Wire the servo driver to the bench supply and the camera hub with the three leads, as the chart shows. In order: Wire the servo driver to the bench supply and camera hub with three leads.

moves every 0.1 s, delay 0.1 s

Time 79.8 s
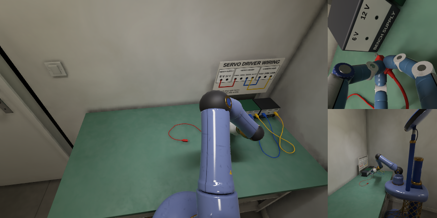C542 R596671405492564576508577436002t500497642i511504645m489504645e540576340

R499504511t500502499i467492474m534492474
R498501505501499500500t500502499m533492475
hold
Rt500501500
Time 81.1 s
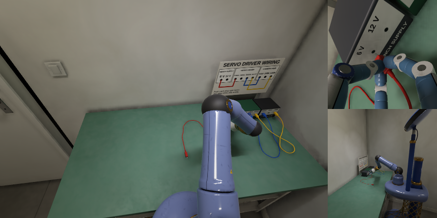C542 R596673413489563577509578438002t500496643i511504645m489504645e543582343

R499499504
R499500504
R499500504
R499500505
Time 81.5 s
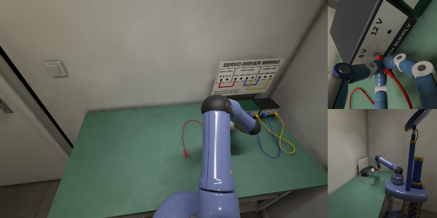C542 R595673415489563577509578438003t500495643i511504645m489504645e543582343

R499500505
R499500504501500500500
hold
hold
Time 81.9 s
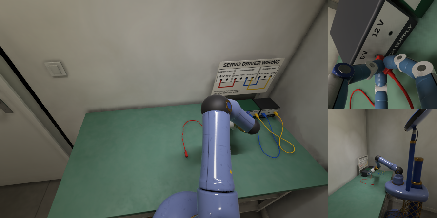C542 R595673416489563577509578438003t500496643i511504645m489504645e543583343

R499500503
R498500504
R498500505
R497499506
R497500507
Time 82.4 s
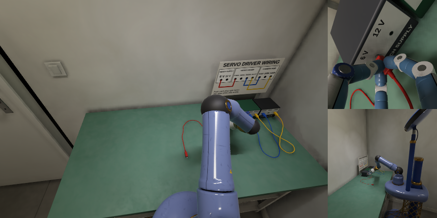C542 R595672416489563577509578438003t500496643i511504645m489504645e543582343

R497500508m534493474
R497500509
Ri466491473m535492473
R498501508t500501500i465490472m536491472
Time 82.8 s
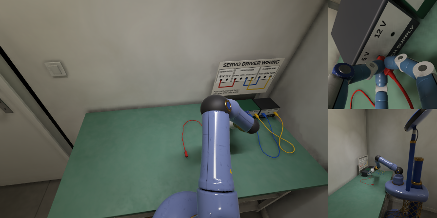C542 R595672417489563577509578438003t500496643i511505645m489505645e542583344

R498501506i464490471m536491471
hold
hold
R499500502i481492488m520492488
R500500498t500499500i499500500m501500500
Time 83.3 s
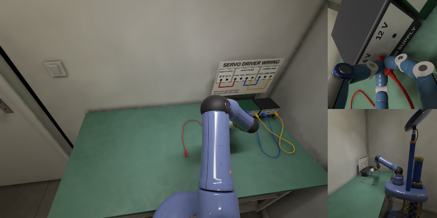C542 R595672418489563577509578438003t500496643i511505645m489505644e542583344

R500498498i500501500m499501500
R500494498t500499500i500502500m499502500
R499487494t500498500i500501499m499501499
R497480488500502500500t500497500i501501499m499501499
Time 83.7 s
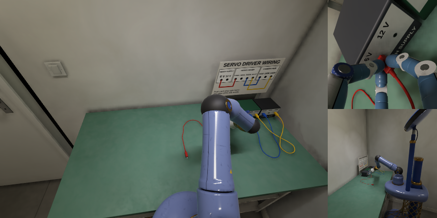C542 R595671416489562577509578438007t500495643i514506646m487506645e542582343

R486479480498510500500t500487502i507505500m492505501
R476483475495519500500t500482503i511508502m489508502e454465481
R472489476494526501500t500483503i509506502e446469478
R474495481494529501500m495504501
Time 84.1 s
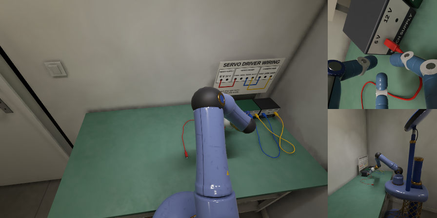C542 R589663408503565576498576435028t500480645i520511646m480511646e533571337

R476499484493531502500
R476500485493531502500t500498500i501501500
R476499486493531502500
R477499486493531503500
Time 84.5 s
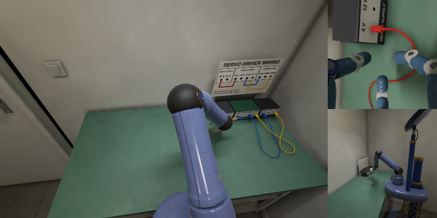C542 R579662400534572560463569438038t500473646i524514647m477513646e511560325

R478498487494530504500
R478499488495530504500
R477499488495531504500
R477499487496531504500
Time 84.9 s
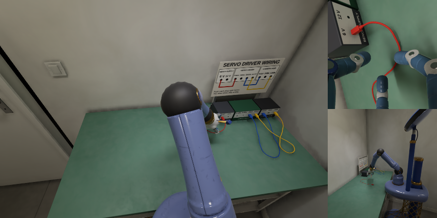C542 R571662395550577540439564453039t500473646i524514647m477513646e510556320

R477499487497531503500
R477500487498531503500
R478501487498531502500
R478501487499531501500e487516510
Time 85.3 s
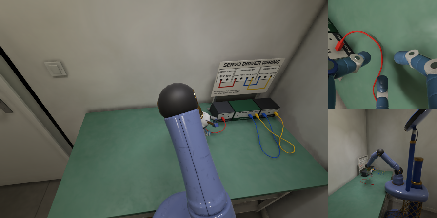C542 R562661388558580514422559482039t500473646i524514647m477513646e508557320

R477502488499532501500e487519512
R478502488499532501500
R479502487499532500500
R479502487499532500500
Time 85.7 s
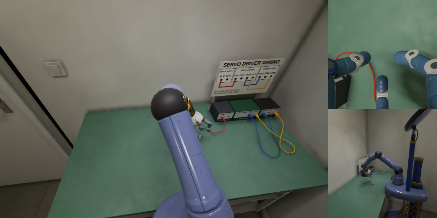C542 R553662382557581488421559518039t500473646i524514647m477513646e503563324

R479503487499531500500
R480504487499531501500
R480504487499532501500
R480504487499532501500
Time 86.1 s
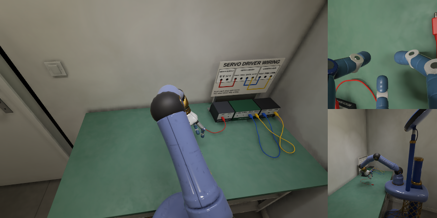C542 R544663376547581464436559550039t500473646i524514647m477513646e502569329

R480505487499531500500
R480506486499531500500
R479507486500531501500e503508507
R480509485500530501500
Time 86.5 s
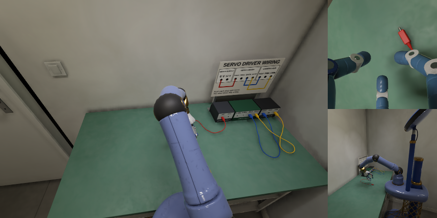C542 R535665370527581448464559572039t500473646i524514647m477513646e504574332

R479512485499525501500
R480515486499519501500
R485514490500511501500
R492512494
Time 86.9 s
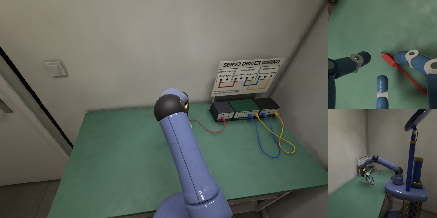C542 R526671363509581442488559580039t500473646i524514647m477513646e504575333

R497507498500501500500
hold
R500500500
hold
R501500499
R505502499
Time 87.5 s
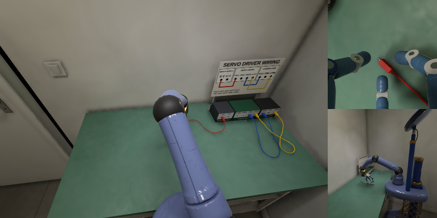C542 R525673363508581442490559580039t500473646i524514647m477513646e503576334

R509506499
R512510499
R511513499
R508513499
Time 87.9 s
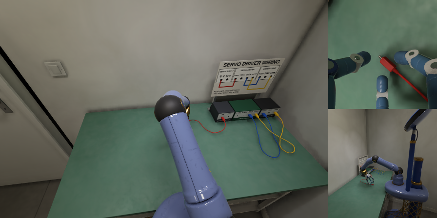C542 R528676362508581442490559580039t500473646i524514647m477513646e505577335

R505513499
R502511500
R501508500
R500504500
